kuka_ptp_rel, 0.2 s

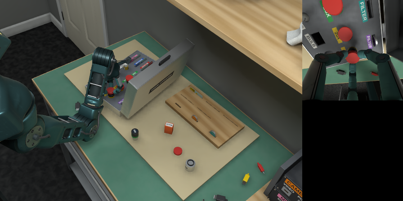R joints -30 35 112 18 -110 164, 463 254 951, 0 0 -100, -54 -84 0, 28, tips 0 -21 152, 19 11 152, -20 12 152. Torso joints 604. Base. Camera 92 -593 1900, 38 55 -75, 83 -55 1

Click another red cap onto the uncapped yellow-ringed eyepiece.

PTP_REL {A1 -0.11, A2 -0.21, A3 -0.01, A4 -0.11, A5 0.22, A6 -0.02}
GRIP(13.0)
